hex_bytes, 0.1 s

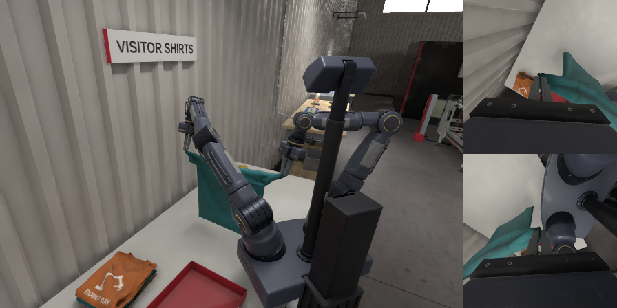R 242 466 927, -22 97 -10, 51 3 -86, 5. L -208 466 1159, -19 95 -25, 98 21 2, 2. Base. Camera 889, 2 39 92, 100 -4 0

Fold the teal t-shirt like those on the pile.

800800800800800800F13800800800800800800FFD800800800
